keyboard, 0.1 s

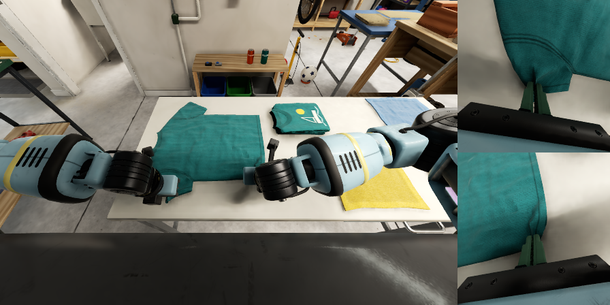R 96 467 240, 0 87 50, 100 0 0, 2. L -191 469 173, 0 98 18, 100 0 1, 4. Base. Head 0 55. Camera 1304, 0 82 58, 100 0 0

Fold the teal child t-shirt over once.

R> x1 L> z2
